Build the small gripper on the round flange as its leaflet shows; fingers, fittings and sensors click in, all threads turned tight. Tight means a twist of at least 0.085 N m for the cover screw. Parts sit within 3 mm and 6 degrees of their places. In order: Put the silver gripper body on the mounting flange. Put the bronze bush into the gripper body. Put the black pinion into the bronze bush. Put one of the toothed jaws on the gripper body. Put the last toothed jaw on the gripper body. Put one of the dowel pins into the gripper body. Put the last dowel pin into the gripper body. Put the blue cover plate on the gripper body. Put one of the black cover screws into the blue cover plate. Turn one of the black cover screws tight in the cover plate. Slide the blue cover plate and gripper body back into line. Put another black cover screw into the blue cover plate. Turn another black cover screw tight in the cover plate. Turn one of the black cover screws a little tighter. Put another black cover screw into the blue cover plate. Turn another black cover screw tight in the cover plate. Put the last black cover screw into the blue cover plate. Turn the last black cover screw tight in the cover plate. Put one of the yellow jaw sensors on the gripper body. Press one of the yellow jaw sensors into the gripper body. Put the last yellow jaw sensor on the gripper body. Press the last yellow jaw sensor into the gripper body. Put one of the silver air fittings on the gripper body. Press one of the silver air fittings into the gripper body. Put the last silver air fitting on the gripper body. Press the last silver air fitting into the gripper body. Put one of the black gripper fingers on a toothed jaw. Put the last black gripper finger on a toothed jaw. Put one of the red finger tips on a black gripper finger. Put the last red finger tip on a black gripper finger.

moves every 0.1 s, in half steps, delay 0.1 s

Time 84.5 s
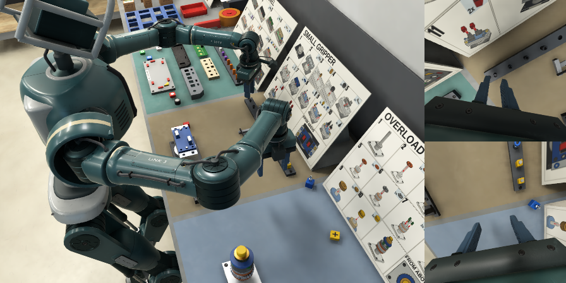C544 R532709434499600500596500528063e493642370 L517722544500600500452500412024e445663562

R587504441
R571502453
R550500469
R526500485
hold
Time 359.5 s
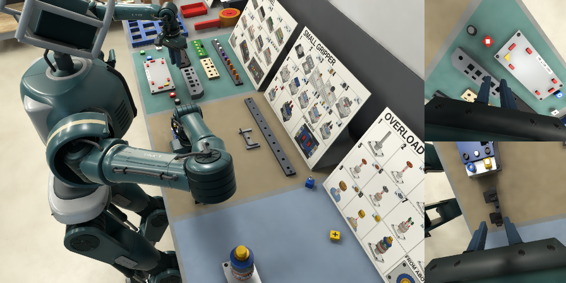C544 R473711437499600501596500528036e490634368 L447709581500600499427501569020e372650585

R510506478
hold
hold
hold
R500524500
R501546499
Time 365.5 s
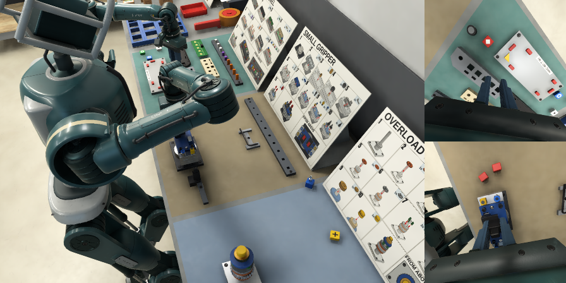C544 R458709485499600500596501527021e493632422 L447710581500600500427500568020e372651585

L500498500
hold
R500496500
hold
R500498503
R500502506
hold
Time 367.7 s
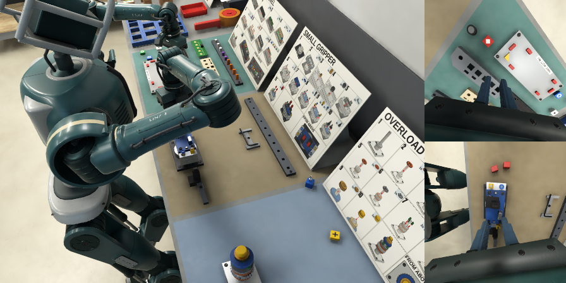C544 R461694476499600501576500565027e495627409 L447709581500600500427500568020e372650585

R519524440499424499500
R521530439500422500500
R521536439499422501500e507528432
R521542439499422499500e502526434
R519546440499424499500e498528440
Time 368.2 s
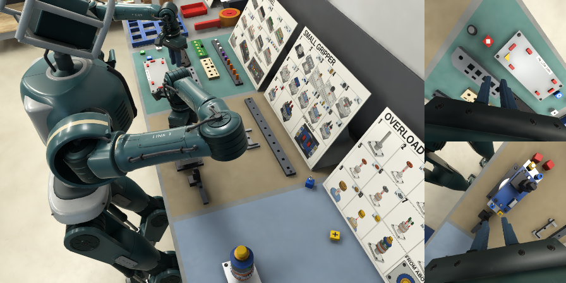C544 R466702460500600501515499599027e497635391 L447709581500600500427501568020e372650585

R517546444500430500500e495530440
R515542457500446500500
R509536471500462500500
R504522486499480501500
hold
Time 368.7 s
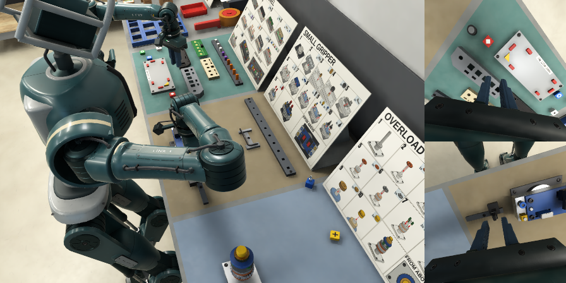C544 R470712450499600501472499596027e496641380 L447709581500600500427500568020e372650585

R501500499
hold
R500502500
R500522500499500499500
R500544500
R500554500
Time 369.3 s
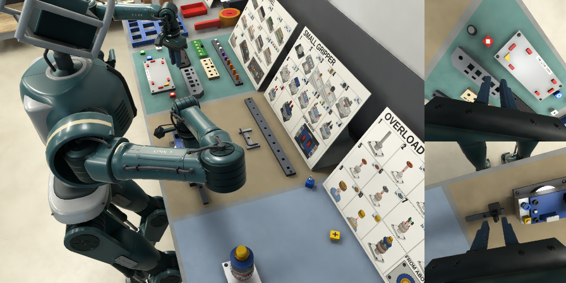C544 R470715450500600500472500596027e496642381 L447709581500600500427500568020e372650585

R500552500
R500548500
R500542500
R500526500
hold
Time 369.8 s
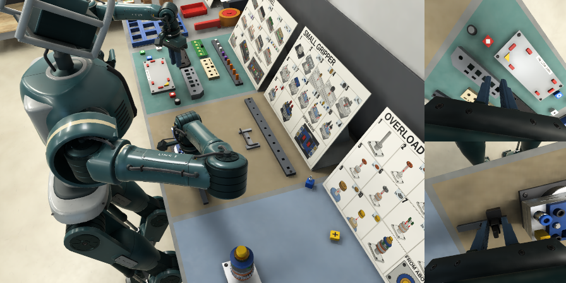C544 R470728450500600500472500596027e497651383 L447709581500600500427500568020e372650585

hold
R500500500500500500473
hold
hold
hold
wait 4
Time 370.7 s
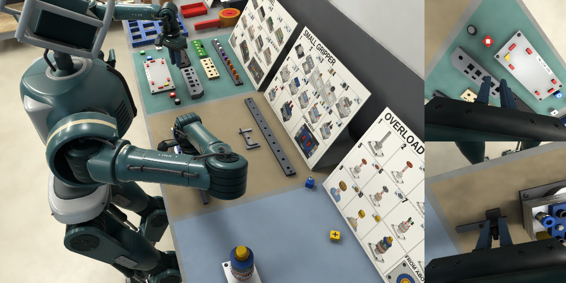C544 R470728450500600500472500596014e497651383 L447709581500600500427500568020e372650585

hold
hold
R499474501500502500500
R498442504500508500500
R498410510500528500500e499444496
R494394514500548500500e495436507
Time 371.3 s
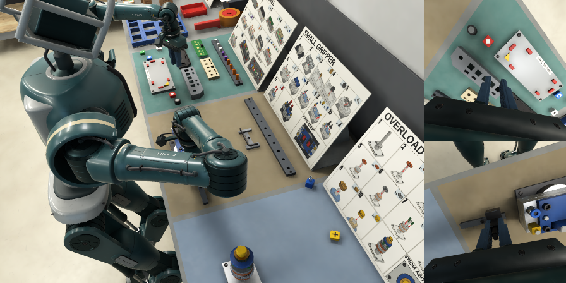C544 R470717451500600500481500598013e497644382 L447709581500600500427500568020e372650585

R493404519500566500500e497444511
R492430521500576500500e498460518
R492456524500582500500e500470524
R491472526501584501500e500476524
R493478525501586501500
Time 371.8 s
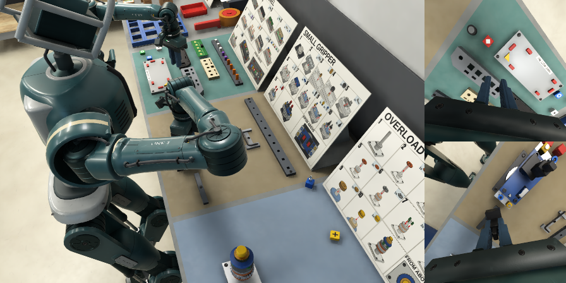C544 R467700457500600500547500588013e496633387 L447710581500600500427500568020e372650585

R492480524500586500500
R492482524500584500500
R493482525500584500500
R493482525501584499500e494472527
R492482524501584499500e491470529
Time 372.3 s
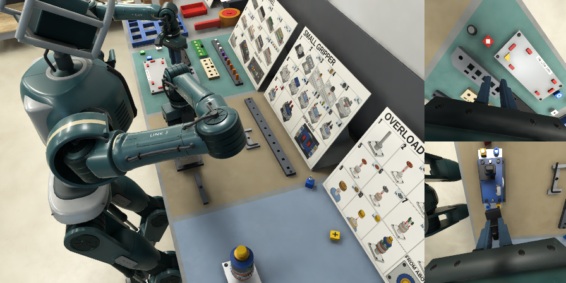C544 R465695463500600500596500530013e495628395 L447709581500600500427500568020e372650585

R490482525500586500500e493470525
R492482524501586501500e490474528
R492484524501584501500e490474525
R493484525500586500500
R492486524500586500500
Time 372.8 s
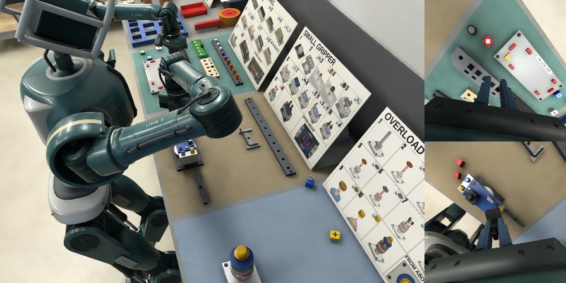C544 R463691469500600500589500454013e493621401 L447709581500600500427500568020e372650585

R492488524500586500500
R492496524501584501500
R492508524501580501500
R495538518500560500500e494494529
R497564511500536500500
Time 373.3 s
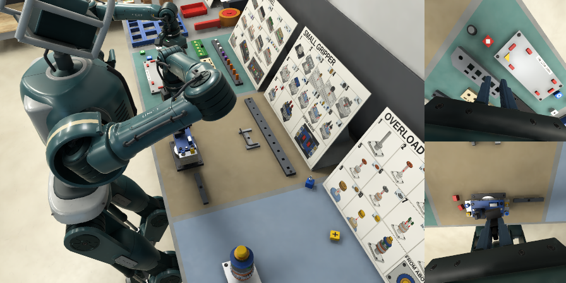C544 R461693475499600500537500407013e490616409 L447709581500600500427500568020e372650585

R498566504500516500500
R500554500
R500532500
R500512500501500499500
hold
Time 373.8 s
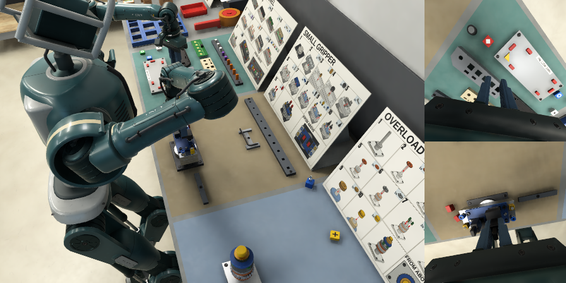C544 R460705476499600500530500405013e492621413 L447709581500600500427500568020e372650585

hold
hold
hold
R500500500499502501500
R501504499
R501508499500502500500
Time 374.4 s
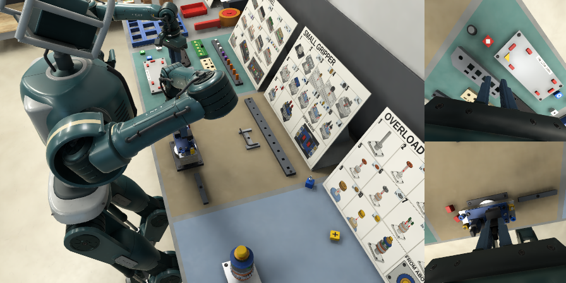C544 R461705476499600500529500404013e492621413 L447709581500600500427500568020e372650585

R500512500
R500514500
R500514500
R500510500
hold
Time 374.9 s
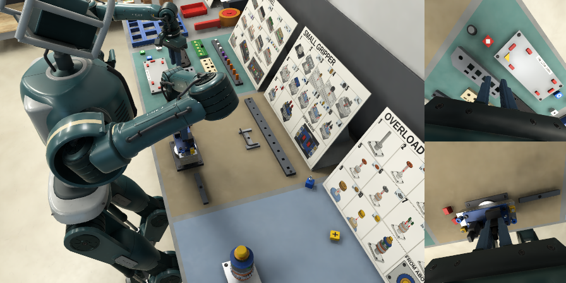C544 R461708476499600500529500404013e492622413 L447709581500600500427500568020e372650585

hold
hold
R500506500
R500514500
R500520500
R500524500
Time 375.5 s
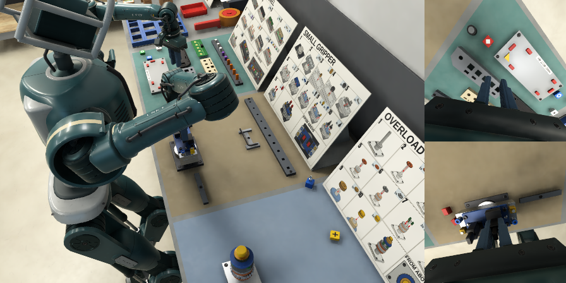C544 R461709476500600500528500404013e492623414 L447709581500600500427500568020e372650585

R500524500
hold
hold
R501508499
R501496499
R501492499
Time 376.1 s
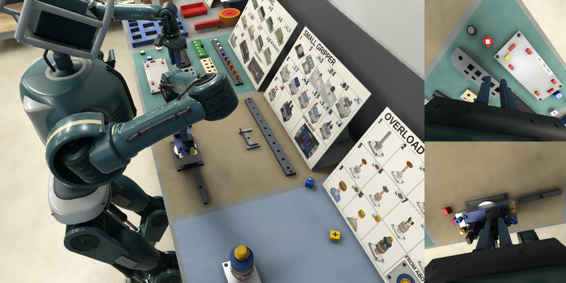C544 R461709476499600500529500404013e492623414 L447710581500600500427500568020e372650585

hold
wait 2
R501498501
R500500500
hold
R500502500500500500510
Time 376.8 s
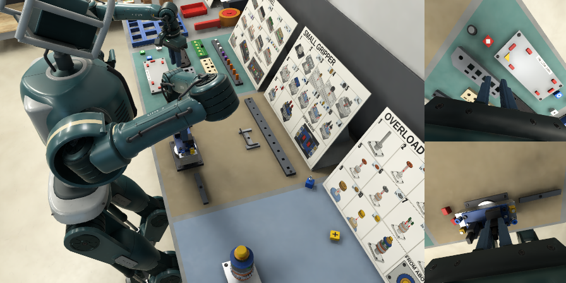C544 R461709475499600500529500404013e492623414 L447709581500600500427500568020e372650585

R500500500500500500506
R500500500
hold
R500498500
R500484500
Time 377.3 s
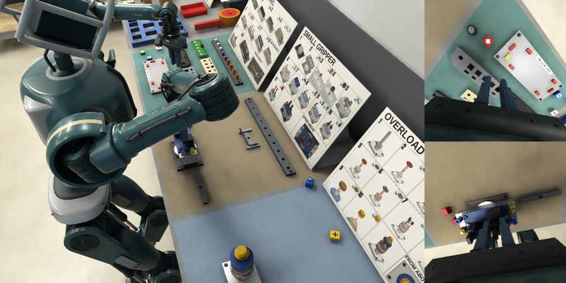C544 R461709476499600500529500404019e492623414 L447709581500600500427500568020e372650585

R500466500
R500456500
R499454501
R499452514
R498452534500500500511
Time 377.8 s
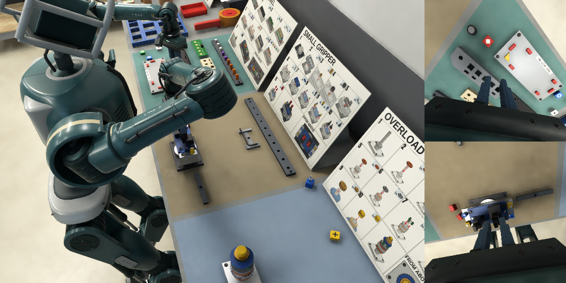C544 R461698477499600500529500404019e491618411 L447709581500600500427500568020e372650585

R496468568
R492492596500498500500
R490518606
R491536604
R495560590
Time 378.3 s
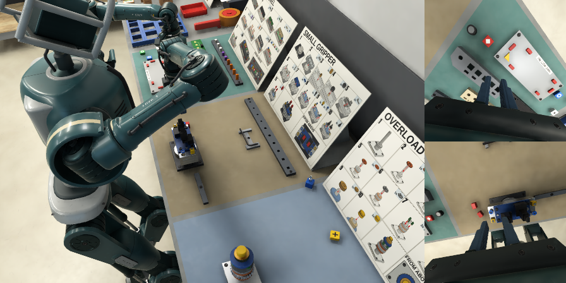C544 R459696497499600500530500404030e487619427 L447709581500600500427500568020e372650585

R496578576
R496590562501498499500
R499590549
R500578530
R501560510
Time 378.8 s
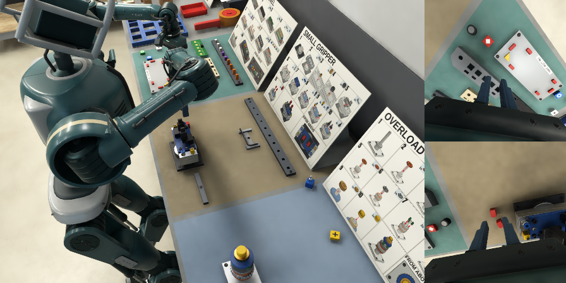C544 R457718515499600500530500405030e480636447 L447709581500600500427500568020e372650585

R500534500
hold
hold
hold
R500520500
R500540500e504540502
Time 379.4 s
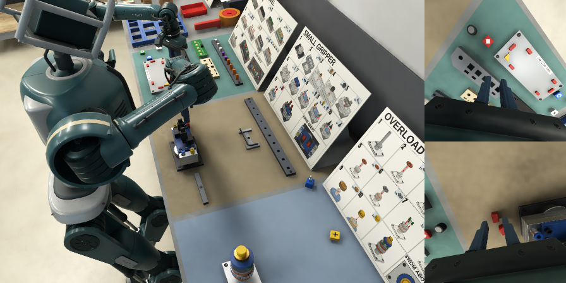C544 R457723515499600500530501405030e480640448 L447709581500600500427500568020e372650585

R497546500e507558499
R499538499e507552496
R500524500500500500500e501532499
Re501522499
R500502500
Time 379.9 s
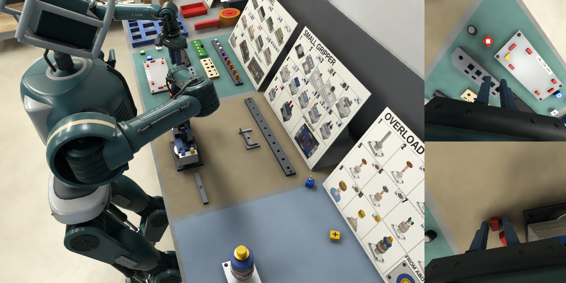C544 R457732515499600500530500405030e481651448 L447709581500600500427500568020e372650585

hold
hold
R500500500500500500470
hold
hold
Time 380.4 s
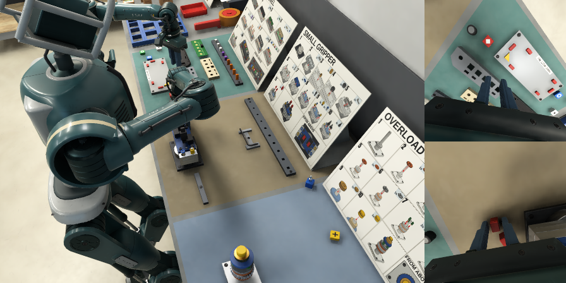C544 R457732515499600500530500405020e481651448 L447709581500600500427500568020e372650585

hold
hold
hold
R500482500
R500464500
R500454500
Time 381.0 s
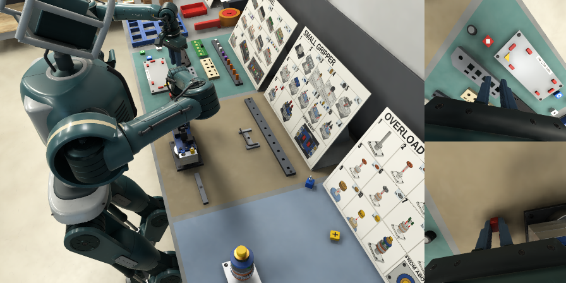C544 R457731515499600500530501405015e482650447 L447709581500600500427500568020e372650585

R500452500
R500446497
R500438492
R500426473
R501414453
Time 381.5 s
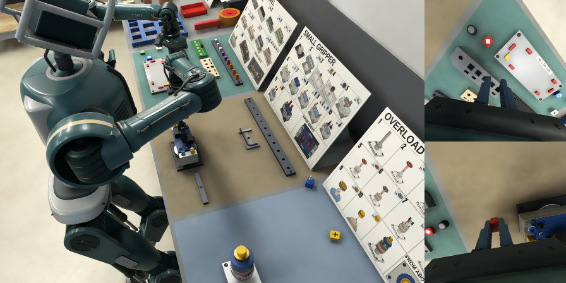C544 R457715514499600500530501405015e484640443 L447709581500600500427500568020e372650585

R501410438500502500500
R500414431
R499432418499502501500
R501456411
R500488425499502501500
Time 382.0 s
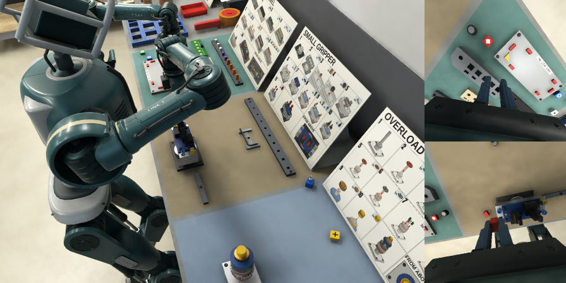C544 R457694495500600501529501404015e491627425 L447709581500600500427501568020e372650585

R500510449
R500514476
hold
hold
hold
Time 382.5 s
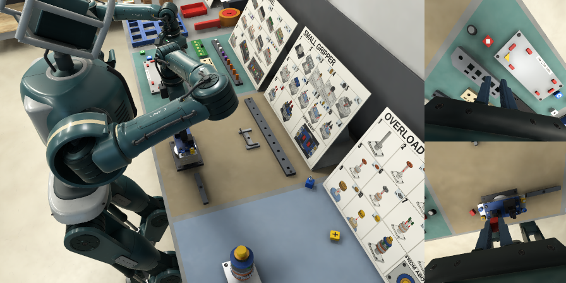C544 R458695486499600500528500404015e492627420 L447709581500600500427500568020e372650585

R500504500499502499500
R499508499
R500512500
R500516500
R501518499
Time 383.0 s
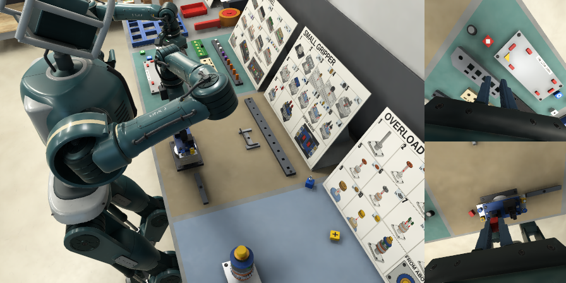C544 R457697486500600500528500404015e492628420 L447709581500600500427500568020e372650585

R501518499
R500518500
R500516500
R500510500
R500504500
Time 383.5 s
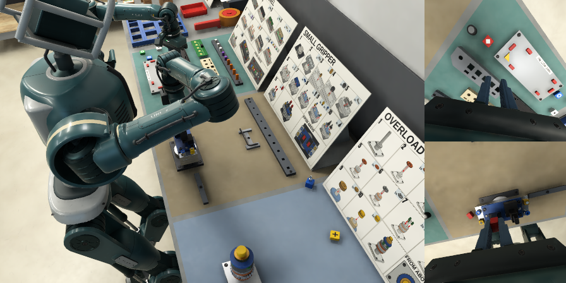C544 R458701486500600500528500404015e493630421 L447709581500600500427500568020e372650585

hold
hold
R500502500500500500510
R500502500500500500506
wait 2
R500490500
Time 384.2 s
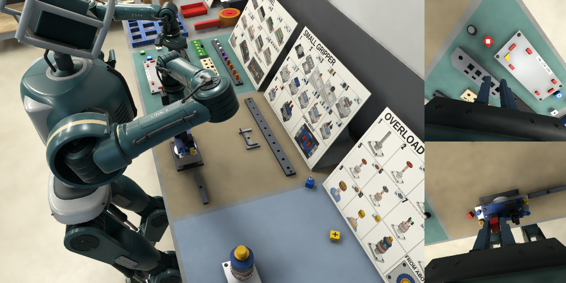C544 R458701486500600500528500404021e493630421 L447709581500600500427500568020e372650585

R500472500
R495460512500496500500
R487456536500484500500
R477476558500474500509
R472506573500468500500
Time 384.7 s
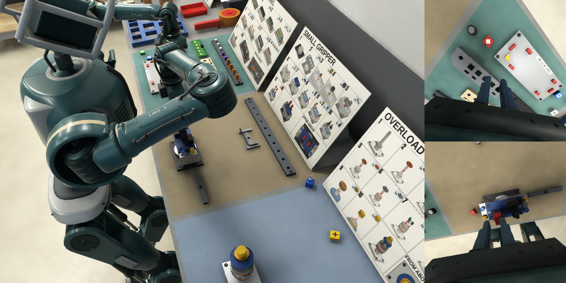C544 R456693491500600500535500406021e490627426 L447709581500600500427500568020e372650585

R472542573500468500500
R475572565501470501500
R482592549501476501500
R488602535500484500500
R492594521501490499500
